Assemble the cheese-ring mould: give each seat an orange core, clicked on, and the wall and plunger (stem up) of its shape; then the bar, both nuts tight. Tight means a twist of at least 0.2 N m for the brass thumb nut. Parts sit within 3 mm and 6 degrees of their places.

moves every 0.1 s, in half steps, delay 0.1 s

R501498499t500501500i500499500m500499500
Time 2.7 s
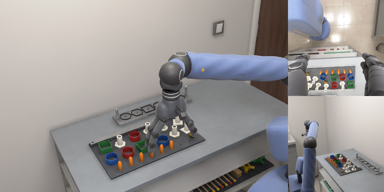C530 R513687478501600500407501464152t500408677i515590678m485590678e628639507

Rt500509500i500491500m500491500
R501496499t500512500i500488500m500488500
Rt500511499i500489499m500489499
Rt500508499i500490499m500490499
Rt500507500i500489500m500489500
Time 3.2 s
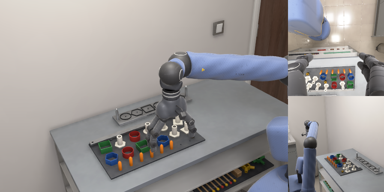C530 R513687478501600500407501464134t500421677i515577678m485577678e628639508

Rt500506500i500488500m500488500
Rt500506500i500488500m500488500
Rt500507500i500488500m500488500
Rt500508500i500488500m500488500
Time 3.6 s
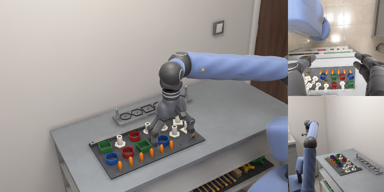C530 R513687478501600500407501464114t500428677i515565678m485565678e628639508

R502496496t500508500i500488500m500488500
Rt500509500i500488500m500488500
Rt500509500i500488500m500488500
Rt500510500i500488500m500488500
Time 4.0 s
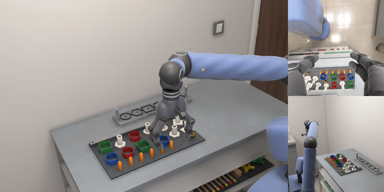C530 R513686478501600500407501464091t500437677i515550678m485550678e628639508

Rt500510500i500488500m500488500
Rt500510500i500488500m500488500
R501496499t500511500i500488500m500488500
R501490499t500512500i500488500m500488500e500492500
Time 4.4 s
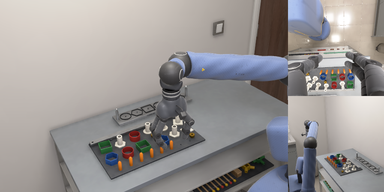C530 R513686478501600500407501464061t500451677i515535678m485535678e628639508

R501484499t500512500i500495500m500495500e501484499
R503478497t500512500i500495500m500495500e501478499
R502472496t500512500e500474500
R500466497t500502500e499466499
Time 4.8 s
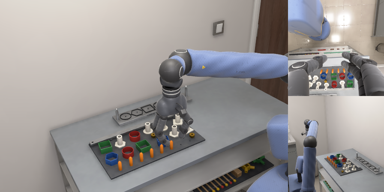C530 R513683478501600500407501464038t500465677i515526678m485526678e628634508

R501460499t500509497i500491498m500491498e499460501
R501454499t500505500i500499500m500499500e498458504
R501448499t500510497i500494498m500494498e498458507
R501446499t500498501i500504501m500504501e497460508
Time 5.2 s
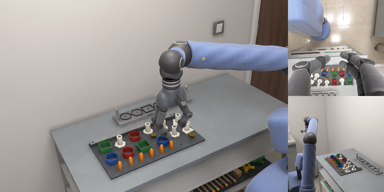C530 R513675478501600500407501464025t500473675i515521677m485521677e628628508

R501452499t500500501i500503501m500503501e498460504
R501456499e499460501
R500456497e500458500
R500456497e500458500
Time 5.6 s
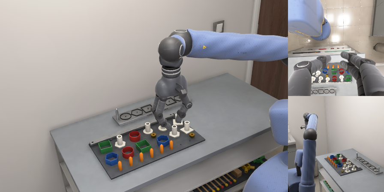C530 R513663478501600500407501464027t500474676i515523678m485523678e627617509

R503456497e499458501
R503456497e499458501
R501458499e499458499
R500458497e500458500
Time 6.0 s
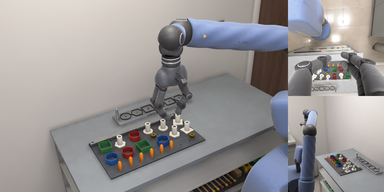C530 R513654478501600500407501464026t500475677i515524678m485524678e627607509

R500458497e500458500
R501454499e499458501
R501456499e500458500
R501458499e500458500
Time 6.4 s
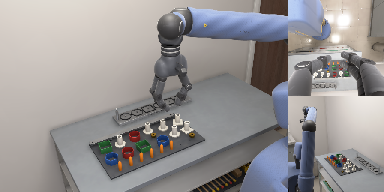C530 R513645478501600500407501464026t500475677i515524678m485524678e627598509

R503460497e500458500
R501454499e499458501
R500454497e500458500
R500458497e500458500
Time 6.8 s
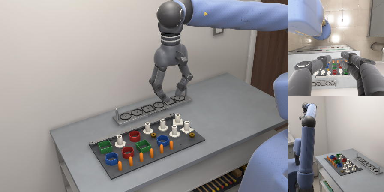C530 R513637478501600500407501464026t500475677i515524678m485524678e627592509

R503456497e499460501
R503456497e500460503
R501456499e499460501
R500460497e499458499
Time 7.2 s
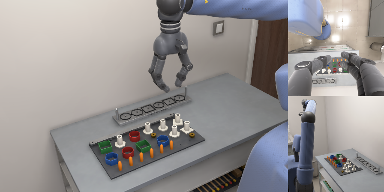C530 R513627478501600500407501464026t500475677i515524678m485524678e627580509

R500456497e500458500
R503458497e500458500
R503456497e499458501
R501456499e499458501
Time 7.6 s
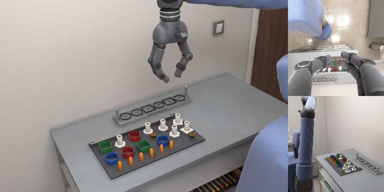C530 R513618478501600500407501464026t500475677i515524678m485524678e627571509

R501454499e499458501
R501456499e500458500
R502458496e500458500
R502456496e500458500
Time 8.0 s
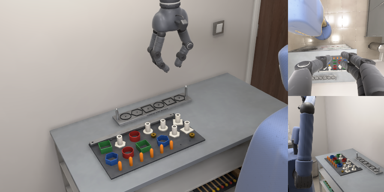C530 R513609478501600500407501464026t500475677i515524678m485524678e627562509

R501456499e499458501
R501456499e500458500
R501458499e500458500
R503456497e499458501
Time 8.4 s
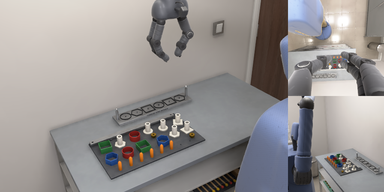C530 R513601478501600500407501464026t500475677i515524678m485524678e627555509

R502456496e499458501
R500458497e499458499
R501462499e502458496
R503468497e503456492
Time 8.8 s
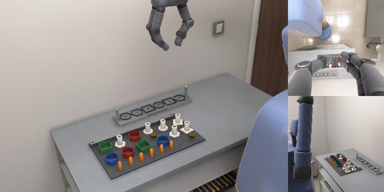C530 R513591478501600500407501464026t500475677i515524678m485524678e628544509

R503474497e500468494
R500482497e499482499
R500488497e497492503
hold
